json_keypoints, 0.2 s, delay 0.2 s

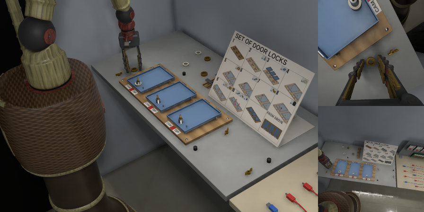R 414 334 843, 0 0 -100, -95 31 0, 45. Base. Camera 86 -1443 1959, 19 77 -61, 95 -31 -10
{"arm": {"points": [413.8, 334.4, 962.8, 444.8, 324.3, 842.8, 382.9, 344.6, 842.8]}, "base": [0.0, 0.0, 0.000]}

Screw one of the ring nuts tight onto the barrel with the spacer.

{"arm": {"points": [414.5, 334.6, 963.0, 426.3, 330.6, 843.0, 402.4, 338.2, 843.1]}}
